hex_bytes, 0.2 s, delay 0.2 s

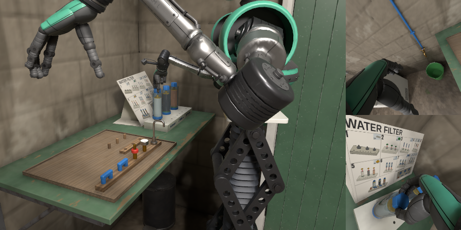R -85 324 1511, -1 100 0, -22 -1 98, 32, tips 14 23 124, 24 70 125, 6 69 125, -10 42 57, -22 41 51. L -203 80 536, 0 100 0, 100 0 -8, 96, tips 15 12 123, 21 -106 124, 4 -106 125, -13 -107 122, -28 -104 102. Base. Camera 542, 0 30 95, 100 -1 0

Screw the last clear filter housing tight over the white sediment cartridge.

7FB8057FF8138087A49E77F57ED7FF8088217FF80980F801800800800800800800800800800800800800000800800800800800800800800800800800800800800800800800800
